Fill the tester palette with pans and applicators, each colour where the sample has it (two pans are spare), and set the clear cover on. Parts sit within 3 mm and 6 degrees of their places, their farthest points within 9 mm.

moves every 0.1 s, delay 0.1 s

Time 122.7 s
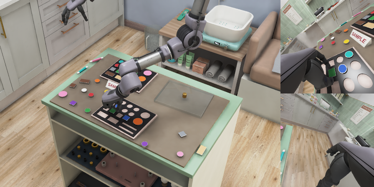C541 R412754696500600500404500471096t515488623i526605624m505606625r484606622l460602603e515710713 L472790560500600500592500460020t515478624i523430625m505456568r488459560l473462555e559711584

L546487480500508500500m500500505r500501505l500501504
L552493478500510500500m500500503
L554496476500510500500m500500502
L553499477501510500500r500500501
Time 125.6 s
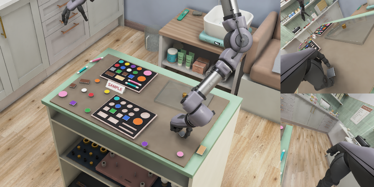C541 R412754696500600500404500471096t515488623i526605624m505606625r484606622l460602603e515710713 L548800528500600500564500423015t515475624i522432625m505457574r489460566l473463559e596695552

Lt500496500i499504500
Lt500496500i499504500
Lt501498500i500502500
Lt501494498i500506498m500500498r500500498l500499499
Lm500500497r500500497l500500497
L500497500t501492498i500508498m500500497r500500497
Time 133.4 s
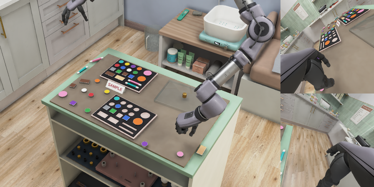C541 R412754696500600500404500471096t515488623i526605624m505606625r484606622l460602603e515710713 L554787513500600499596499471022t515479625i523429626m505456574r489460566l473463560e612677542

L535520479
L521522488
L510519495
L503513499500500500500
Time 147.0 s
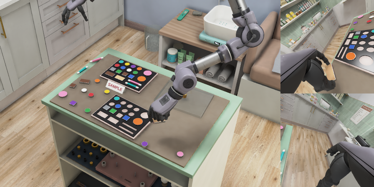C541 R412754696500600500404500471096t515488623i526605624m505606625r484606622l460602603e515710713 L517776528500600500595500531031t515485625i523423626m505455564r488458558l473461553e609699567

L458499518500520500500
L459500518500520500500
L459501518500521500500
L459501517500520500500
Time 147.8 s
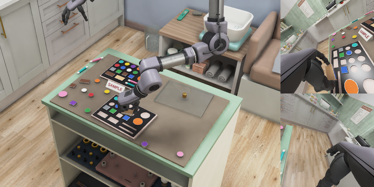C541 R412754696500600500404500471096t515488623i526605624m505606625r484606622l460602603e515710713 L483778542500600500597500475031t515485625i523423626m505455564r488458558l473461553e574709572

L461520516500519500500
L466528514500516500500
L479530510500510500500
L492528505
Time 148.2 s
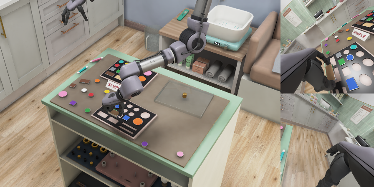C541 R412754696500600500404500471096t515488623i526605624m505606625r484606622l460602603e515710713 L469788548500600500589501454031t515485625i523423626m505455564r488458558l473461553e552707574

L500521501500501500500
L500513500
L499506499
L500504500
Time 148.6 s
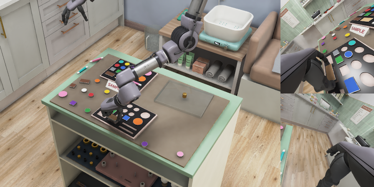C541 R412754696500600500404500471096t515488623i526605624m505606625r484606622l460602603e515710713 L469795548499600500588501453031t515485625i523423626m505455564r488458558l473461553e547705573

hold
hold
Lt500492499l500499499
hold
hold
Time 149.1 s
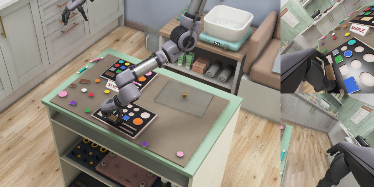C541 R412754696500600500404500471096t515488623i526605624m505606625r484606622l460602603e515710713 L469795548500600500588501453031t514485625i523422626m505455564r488458558l472460552e546705573

L501501499499500499500
L501502499
L500504500
L500505500t502494499i500506499
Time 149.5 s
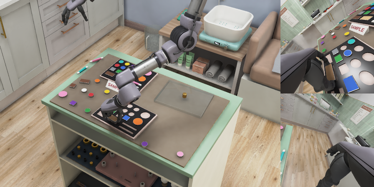C541 R412754696500600500404500471096t515488623i526605624m505606625r484606622l460602603e515710713 L470796548500600499588499453031t514484624i523422626m505455564r488458558l472460552e546705573

L500504500t501498500i500502500
Lt500501500i500499500
hold
Li500499500
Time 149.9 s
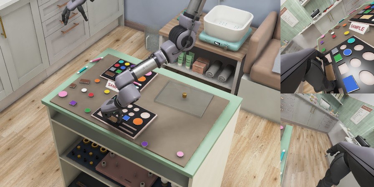C541 R412754696500600500404500471096t515488623i526605624m505606625r484606622l460602603e515710713 L469797548500600500588500453033t514486624i523421626m505455564r488458558l472460552e545705573

Lt500501500i500499500
L501500500t500503500i501496500
hold
hold
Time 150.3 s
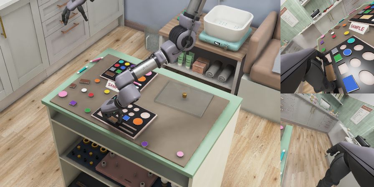C541 R412754696500600500404500471096t515488623i526605624m505606625r484606622l460602603e515710713 L470797548500600500588499453037t514488624i524418626m505455564r488458558l472460552e545705573

hold
hold
hold
Li500501500
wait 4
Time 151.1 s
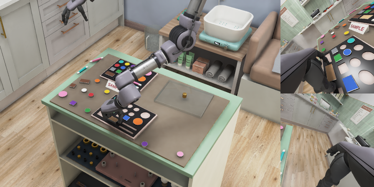C541 R412754696500600500404500471096t515488623i526605624m505606625r484606622l460602603e515710713 L470797548500600499588499453038t514489624i524418626m505455564r488458558l472460552e545705573

L499500501499500501500t501498500i500503500m500501510r500502509l501502508
Lt501496500i500505500
Li500505500
L500500500501500499500t500496500i499505500
Lt500501500i500501500
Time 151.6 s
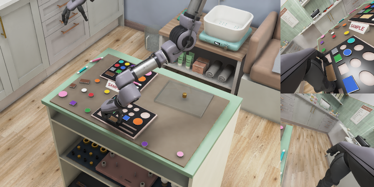C541 R412754696500600500404500471096t515488623i526605624m505606625r484606622l460602603e515710713 L469797548500600499588500453032t515487624i523422626m505456574r489460566l473462560e545705574

Lt501497500i500504500m500500499r500500499l500500499
Lt501495499i500505499m500500497r500500497l500500497
Lt501493499i500506499
L501500501i499506499m500500497r500500497l500500498
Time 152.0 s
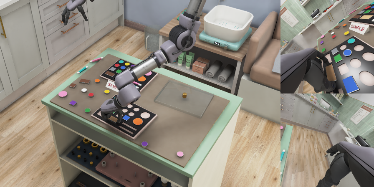C541 R412754696500600500404500471096t515488623i526605624m505606625r484606622l460602603e515710713 L469797548500600500588500453031t515486624i523423626m505456572r489460564l473462558e545705573

Lt500495500i500505500l500500499
L501500502t500499500i500502500m500500501r500500501l500500501
Lt500501500i500499500
hold
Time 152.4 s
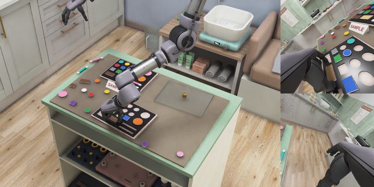C541 R412754696500600500404500471096t515488623i526605624m505606625r484606622l460602603e515710713 L470796548500600499588499453032t515487624i523423626m505456571r489460564l473462558e546705574

Lt500501500i500499500
Lt500502500i500499500
Li500497500m500500501
Li500497500
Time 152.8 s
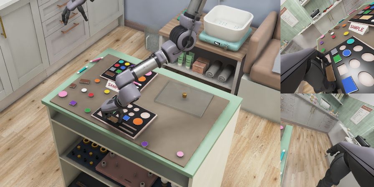C541 R412754696500600500404500471096t515488623i526605624m505606625r484606622l460602603e515710713 L470797549500600500588499453035t514488624i523421626m505456572r489460564l473462558e546705574

Lm500500501r500500501l500500501
Li500499500m500500501
Lm500500501r500500501
Lm500500501r500500501l500500501
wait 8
L500495500
L500488500
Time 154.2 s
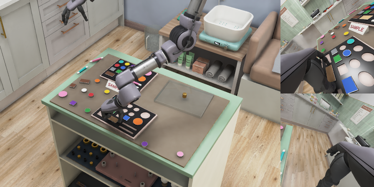C541 R412754696500600500404500471096t515488623i526605624m505606625r484606622l460602603e515710713 L470796549500600500588499453036t514489624i524419626m505456574r489460566l473462559e546706574

L500477500500499500500
L501466500500497500500
L501454499500493500500
L502449498501489500500
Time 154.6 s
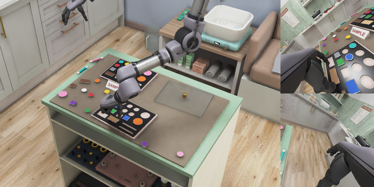C541 R412754696500600500404500471096t515488623i526605624m505606625r484606622l460602603e515710713 L470786548500600499590499456036t514489624i524419626m505456574r489460566l473462559e556709575

L502452498501484500500
L503462497500481500500
L503472497500480500500
L503481497500480500500
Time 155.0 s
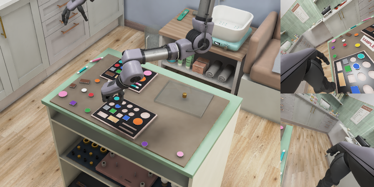C541 R412754696500600500404500471096t515488623i526605624m505606625r484606622l460602603e515710713 L471766547500600499598500481036t514489624i524419626m505456574r489460566l473462559e565711577

L503487497501480500500
L503491497500479500500
L503494497500480500500
L503496497500480500500
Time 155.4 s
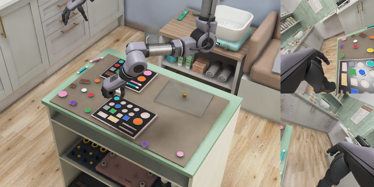C541 R412754696500600500404500471096t515488623i526605624m505606625r484606622l460602603e515710713 L472762546500600500600500506036t514489624i524419626m505456574r489460566l473462559e569712582

L503498497500480500500
L503500497500480500500
L503500497499479500500
L503500497499480500500
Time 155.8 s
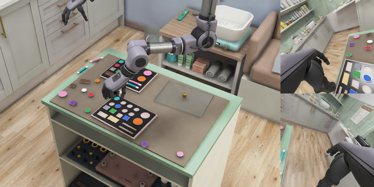C541 R412754696500600500404500471096t515488623i526605624m505606625r484606622l460602603e515710713 L473761545500600501594500534036t514489624i524419626m505456574r489460566l473462559e569713588

L503500497500480500500
L503501497500480500500
L503500497500480499500
L503500497500480499500
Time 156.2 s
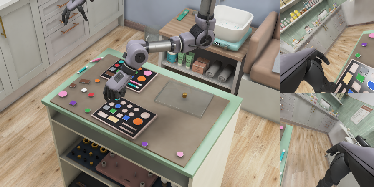C541 R412754696500600500404500471096t515488623i526605624m505606625r484606622l460602603e515710713 L475762543500600500581500559036t514489624i524419626m505456574r489460566l473462559e567714593

L503500497500480500500
L503501497499480500500
L502500498499484500500
L502500498500489500500
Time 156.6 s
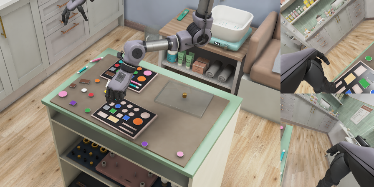C541 R412754696500600500404500471096t515488623i526605624m505606625r484606622l460602603e515710713 L476761542500600500561500579036t514489624i524419626m505456574r489460566l473462559e564714597

L501500498500494500500
hold
hold
hold
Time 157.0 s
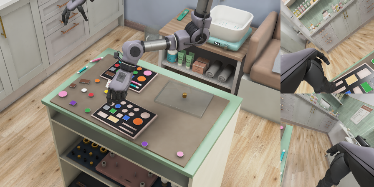C541 R412754696500600500404500471096t515488623i526605624m505606625r484606622l460602603e515710713 L476761542500600500555500584036t514489624i524419626m505456574r489460566l473462559e564714597

B500500499
B499498492
B496494480
B492490464
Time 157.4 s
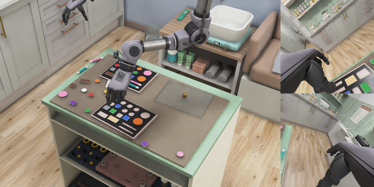C541 R413754700500600500404500473096t515488623i526605624m505606625r484606622l460602603e517710715 L474761544500600500557500582036t514489624i524419626m505456574r489460566l473462559e562714598

B489486450
B487483437
L501500501 B486481429
B484480424
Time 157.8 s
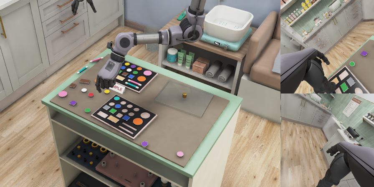C541 R426754732500600500401500490096t515488623i526605624m505606625r484606622l460602603e530710730 L460761569500600500570500572036t514489624i524419626m505456574r489460566l473462559e556714607

B484480423
B484481425
B486482431
B487484438
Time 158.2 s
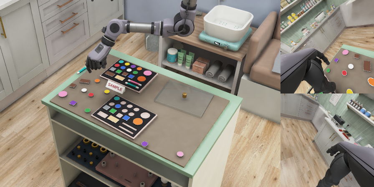C541 R449754770500600500401500511096t515488623i526605624m505606625r484606622l460602603e551710745 L448761603500600500583500556036t514489624i524419626m505456574r489460566l473462559e550714620

B490486448
B493490463
B496494478
hold
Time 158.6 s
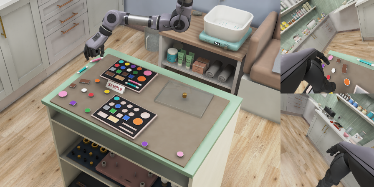C541 R465754788500600500403500523096t515488623i526605624m505606625r484606622l460602603e563710752 L445761623500600500589500545036t514489624i524419626m505456574r489460566l473462559e548714627

hold
hold
hold
hold
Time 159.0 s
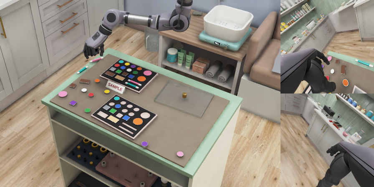C541 R465754788500600500403500523096t515488623i526605624m505606625r484606622l460602603e563710752 L444761622500600500589500545036t514489624i524419626m505456574r489460566l473462559e548714627

R500501500 L500501500
R500506500e500506500 L500506500e500506500
R500513500e500514500 L500513500e500514500
R500521500e500521500 L500521500e500521500
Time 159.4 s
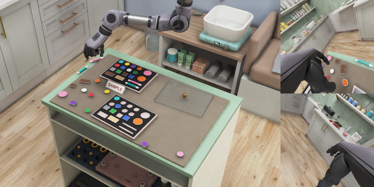C541 R465757788500600500403500523096t515488623i526605624m505606625r484606622l460602603e563713752 L444764622500600500589500545036t514489624i524419626m505456574r489460566l473462559e548716627

R500526500e500523500 L500526500e500523500
R500528500e500523499 L500528500e500523500
R500525500e500522500 L500525500e500522500
R500523500e500522500 L500523500e500522500
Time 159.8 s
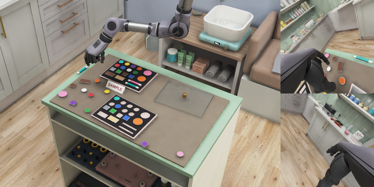C541 R465767788500600500403500523096t515488623i526605624m505606625r484606622l460602603e563722751 L444775622500600500589500545036t514489624i524419626m505456574r489460566l473462559e548725627

R500522500e500522500 L500522500e500522500
R500521500e500522500 L500521500e500522500
R500521500e500522500 L500521500e500522500
R500520500e500522500 L500520500e500522500
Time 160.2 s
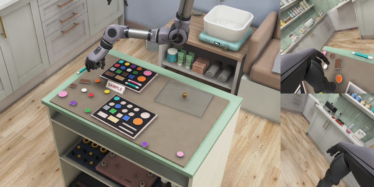C541 R465776788500600500403500523096t515488623i526605624m505606625r484606622l460602603e563731751 L444784622500600500589500545036t514489624i524419626m505456574r489460566l473462559e548734627

R500516500e500522501 L500516500e500522500
R500509500e500515501 Le500515500
R500502500 L500502500
hold
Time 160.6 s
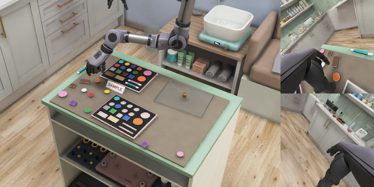C541 R465780788500600500403500523096t515488623i526605624m505606625r484606622l460602603e563737752 L444788622500600500589500545036t514489624i524419626m505456574r489460566l473462559e548740627

hold
hold
L501503500t501499500i500501500
L501506499t501495500i500505500
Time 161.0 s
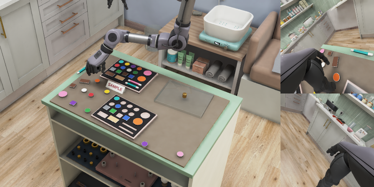C541 R465780788500600500403500523096t515488623i526605624m505606625r484606622l460602603e563737752 L445788622500600500589500545036t515489624i524419626m505456574r489460566l473462559e548740627

L501512499t500492500
L500516499t500496500i500505500
L500515500t500497500i500505500
L500511500t500497500i500504500
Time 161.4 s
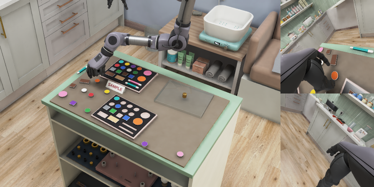C541 R465780788500600500403500523096t515488623i526605624m505606625r484606622l460602603e563737752 L445794622500600500589500545027t515483624i523426626m505456574r489460566l473462559e548740627

L500508500i500503500
L500505500t500499500i500502500
Lt500495500i499506499m500500498r500500498l500500498
L500501500t500498500i500500499m500500501r500500501l500501500
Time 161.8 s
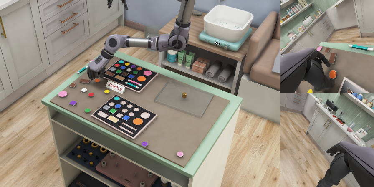C541 R465780788500600500403500523096t515488623i526605624m505606625r484606622l460602603e563737752 L445796622500600500589500545022t515480624i523430625m505456573r489460565l473462559e548740627

Li500498500r500500501
Ll500500501
hold
hold
L501503500500499500500
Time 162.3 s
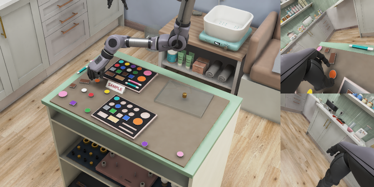C541 R465780788500600500403500523096t515488623i526605624m505606625r484606622l460602603e563737752 L445796622500600500589500545021t515478624i523428625m505456575r489460566l473462559e548740627

L501506501
L501509501
L501509500t500499500i500501500
L501508500t500495500i500504500
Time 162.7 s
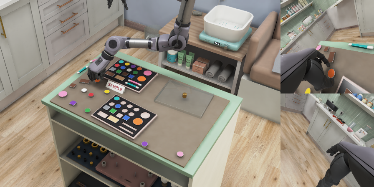C541 R465780788500600500403500523096t515488623i526605624m505606625r484606622l460602603e563737752 L445799622500600500589500546021t515478624i523428625m505456575r489460566l473462559e548740627

L500506500i500504500
Lt500496500i500504500
Lt500496500i500504500
Li500504500
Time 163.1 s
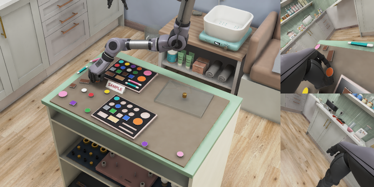C541 R465780788500600500403500523096t515488623i526605624m505606625r484606622l460602603e563737752 L445800622500600500589500546014t515473624i522433626m505456575r489460566l473462559e548740627

Lt500500499i500501500
Lt501496499i500505499m500500498r500500498l500500499
Lt501494499i500507498m500500497r500500497l500500497
L500497500t501493499m500500497r500500497
